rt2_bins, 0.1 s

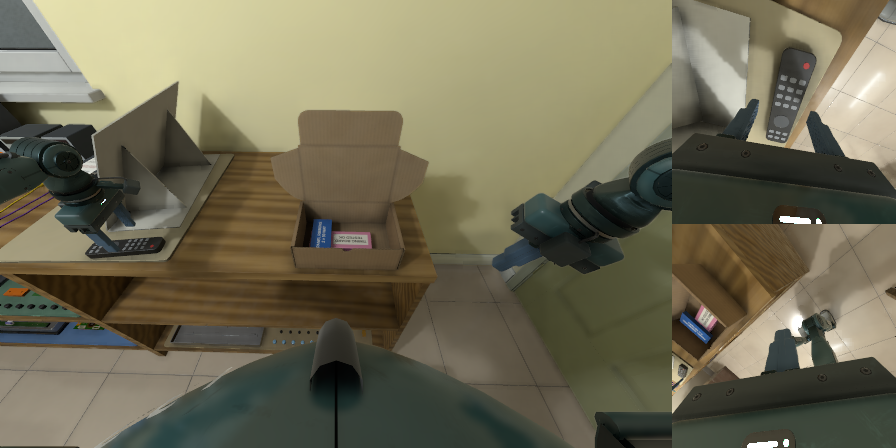R 337 -287 942, 15 27 -95, -48 -82 -31, 0. L 475 521 862, 5 11 -99, -99 -11 -6, 68. Base. Head 0 45. Camera 111 0 1262, 71 0 -71, 0 -100 0

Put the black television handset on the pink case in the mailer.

0 128 128 128 128 128 128 255 128 127 120 128 128 127 97 128 128 128 128 128
